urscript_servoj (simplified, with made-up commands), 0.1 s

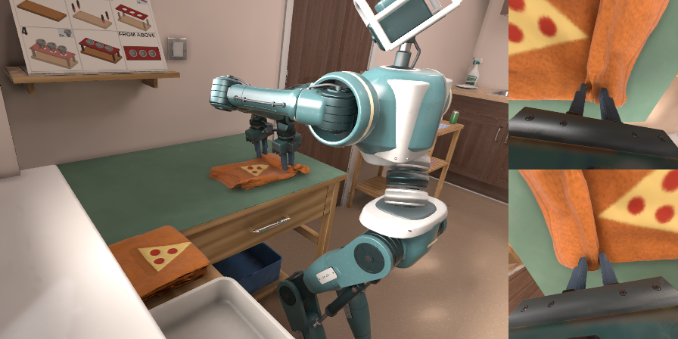R joints 88 -9 -111 50 95 -85 -122, 524 21 42, 0 -24 -97, -1 97 -24, 24. L joints 90 26 -110 111 82 -58 87, 376 16 40, 2 -23 -97, 0 -97 23, 24. Torso joints 351. Base. Camera -426 892 516, 69 -61 -39, -64 -77 7
right: servoj([1.5335, -0.1599, -1.9388, 0.8699, 1.6495, -1.4788, -2.1214])
right: rq_move(200)
left: servoj([1.5721, 0.4492, -1.9194, 1.9451, 1.4349, -1.0127, 1.5224])
left: rq_move(198)
set_torso([0.351])
set_base([0.000, 0.000, 0.0000])

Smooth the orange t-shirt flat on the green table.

right: servoj([1.5814, -0.1373, -1.9452, 0.9119, 1.7006, -1.4682, -2.1179])
left: servoj([1.6259, 0.4368, -1.9189, 1.9522, 1.4914, -1.0390, 1.5235])
set_torso([0.349])
set_base([0.000, 0.000, 0.0001])
